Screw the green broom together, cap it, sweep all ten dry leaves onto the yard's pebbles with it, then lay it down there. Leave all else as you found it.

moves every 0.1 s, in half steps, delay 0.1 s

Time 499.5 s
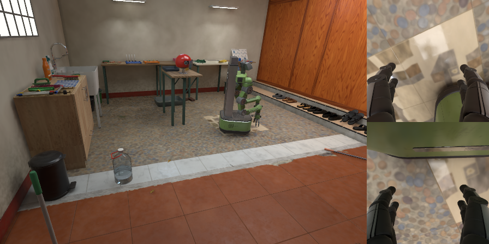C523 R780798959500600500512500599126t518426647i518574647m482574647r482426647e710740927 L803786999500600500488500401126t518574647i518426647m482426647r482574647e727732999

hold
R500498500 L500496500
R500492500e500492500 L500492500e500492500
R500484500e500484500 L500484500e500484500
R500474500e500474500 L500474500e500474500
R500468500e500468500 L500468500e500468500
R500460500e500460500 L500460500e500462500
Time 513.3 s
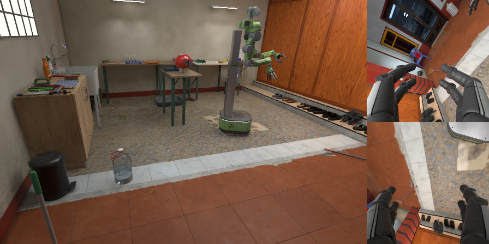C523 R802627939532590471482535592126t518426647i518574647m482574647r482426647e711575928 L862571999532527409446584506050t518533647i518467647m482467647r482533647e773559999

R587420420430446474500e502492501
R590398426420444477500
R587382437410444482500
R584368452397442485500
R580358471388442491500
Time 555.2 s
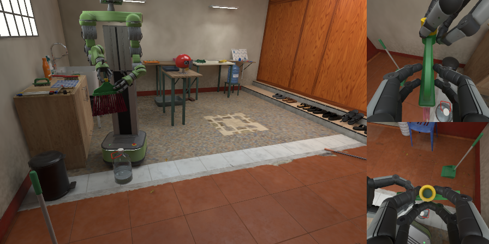C523 R359580632532581451416500446019t518482645i518517645m482505645r482495645e304554727 L374596637430550449445507583019t518516647i518482646m482478647r482521647e395572743

Lt500495500i500505500
Lt500495500i500505500
Lt500501500i500505500
Lt500491495i500513494m500515495r500485495
Lt500480489i500526485m500529488r500471487
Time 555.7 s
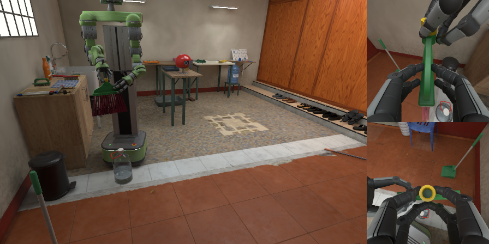C523 R359580632532581451416500446019t518482645i518517645m482505645r482495645e304554727 L374596637430550449445507583010t518512647i518487647m482477647r482522647e395572743

Lt500473484i500535477m500537481r500462480
Lt500474485r500464481
hold
Lt500475486
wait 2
Rt500512496i500482493m500482491r500518491
Rt499500500i500499500m500499500r500501500
Rt500499500i500501500m500501500r500499500
Rt500499499i500501499m500501499r500499499
Rt500499499i500501499m500501499r500499499
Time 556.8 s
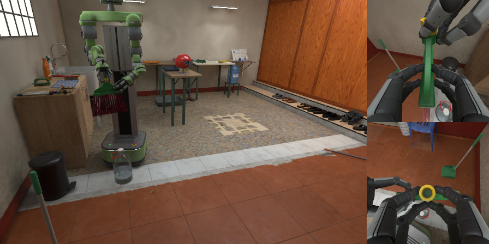C523 R359580632532581451416500446024t518480646i518519646m482507645r482493645e304554727 L374597637430550449445507583006t518510646i518489646m482480646r482519646e395572743

Rt500498500i500502500m500502500r500498500
Rt500491501i500509501m500513501r500487501
R499500502i500509501m500518501r500483501
Rt500495501i500506501r500485501
Rt501500500i500501500
R497496505t500503500i500499500m500504500r500496500
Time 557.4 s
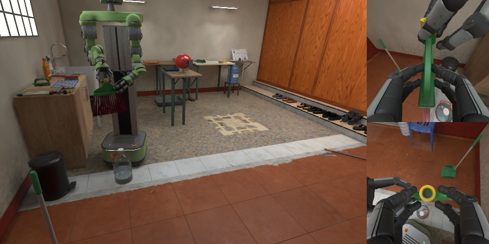C523 R359580632532581451416500446041t518471647i518528646m482524646r482476646e304554727 L374597637430550449445507583006t518510646i518489646m482480646r482519646e395572743

R496490509t500502500r500498500
R490480515
R483468520
R465464522503496502500
R444466519508488506500
